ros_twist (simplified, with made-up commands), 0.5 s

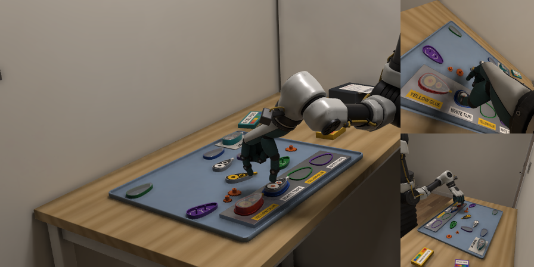R 326 -397 67, 0 0 -100, 13 -99 0, 30, tips 15 16 125, 15 77 125, 7 44 74, -10 41 66, -21 40 59. Base. Camera 1127 418 546, -58 -75 -31, -77 63 -8

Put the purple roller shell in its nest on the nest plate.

twist: {linear: {x: 0.192, y: -0.064, z: -0.002}, angular: {x: 0.00, y: 0.01, z: -0.25}}
gripper: {position: 0.030}
thumb: {thumb_x: 0.000, thumb_y: 0.000, thumb_z: 0.000}
index: {index_x: 0.000, index_y: 0.000, index_z: 0.000}
middle: {middle_x: 0.000, middle_y: 0.000, middle_z: 0.000}
ring: {ring_x: 0.000, ring_y: 0.000, ring_z: 0.000}
little: {little_x: 0.000, little_y: 0.000, little_z: 0.000}
cmd_vel: {linear: {x: 0.000, y: 0.000}, angular: {z: 0.000}}
